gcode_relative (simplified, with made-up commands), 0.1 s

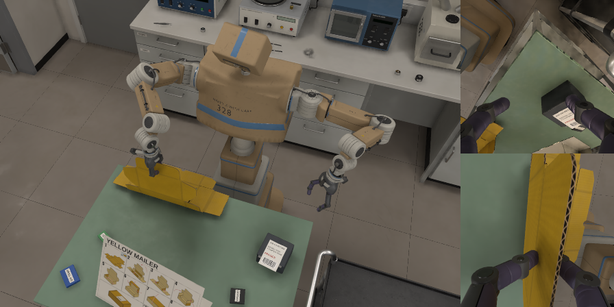R 434 -233 1120, -10 -1 -99, -99 -6 10, 0, tips 0 -5 143, 0 8 146. L 324 403 1061, 22 -27 -94, 77 64 0, 66, tips 0 42 146, 0 -41 147. Base. Camera 1264 347 2506, -58 -19 -79, -32 95 1

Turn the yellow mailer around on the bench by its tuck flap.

T2 G91 G1 X0.0 Y0.0 Z0.0 A0.0 B0.0 C0.0 S66.0
